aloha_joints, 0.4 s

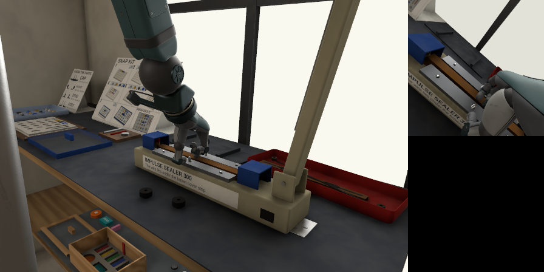R joints 81 40 117 -14 7, 159 -527 64, 8 0 -100, 5 -100 0, 17, tips 17 25 107, 17 69 108, 6 43 74. Torso joints 700. Base. Camera -275 -83 310, 64 -72 -28, -74 -67 3
[1.422, 0.690, 2.043, -0.241, 0.127, 0.17, 0.017, 0.025, 0.107, 0.017, 0.069, 0.108, 0.006, 0.043, 0.074, 0.700, 0.000, 0.000, 0.000]

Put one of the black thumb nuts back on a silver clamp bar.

[1.421, 0.626, 2.053, -0.186, 0.127, 0.17, 0.017, 0.025, 0.107, 0.017, 0.069, 0.108, 0.006, 0.043, 0.074, 0.700, 0.000, 0.000, 0.000]
